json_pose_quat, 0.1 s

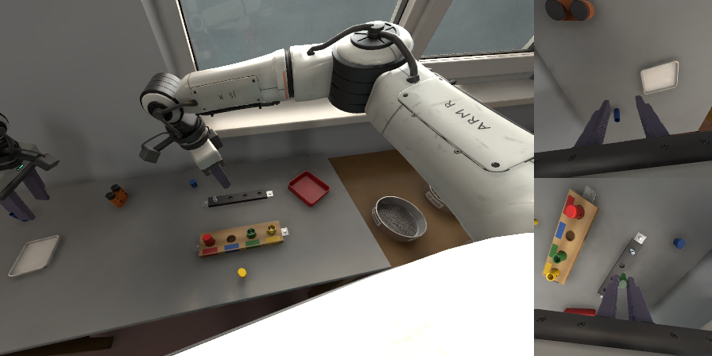R 491 -2 100, 7 -20 -98, 96 29 1, 16. L 563 485 91, 4 41 -91, -99 13 1, 50. Base. Camera 144 -23 493, 62 -19 -76, -30 -95 0
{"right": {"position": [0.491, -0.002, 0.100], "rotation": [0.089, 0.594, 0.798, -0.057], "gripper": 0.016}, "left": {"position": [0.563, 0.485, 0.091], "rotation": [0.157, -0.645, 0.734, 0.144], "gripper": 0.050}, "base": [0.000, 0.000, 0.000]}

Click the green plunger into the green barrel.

{"right": {"position": [0.448, -0.013, 0.101], "rotation": [0.082, 0.641, 0.760, -0.068], "gripper": 0.008}, "left": {"position": [0.582, 0.529, 0.091], "rotation": [0.175, -0.642, 0.731, 0.154]}}
